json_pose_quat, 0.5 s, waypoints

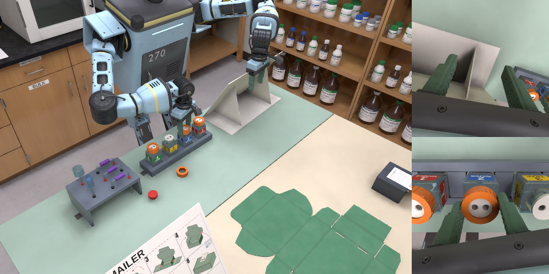R 380 -146 112, 0 0 -100, 23 -97 0, 46. L 503 159 261, 0 0 -100, 12 -99 0, 62. Base. Camera 1244 -887 1044, -53 54 -65, 70 71 2
{"right": {"position": [0.380, -0.146, 0.112], "rotation": [0.001, 0.993, 0.116, -0.001], "gripper": 0.046}, "left": {"position": [0.503, 0.159, 0.261], "rotation": [0.001, 0.998, 0.061, 0.002], "gripper": 0.062}, "base": [0.000, 0.000, 0.000]}

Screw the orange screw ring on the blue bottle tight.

{"right": {"position": [0.381, -0.145, 0.111], "rotation": [-0.002, 0.937, -0.350, -0.001], "gripper": 0.037}, "left": {"position": [0.503, 0.159, 0.262]}}
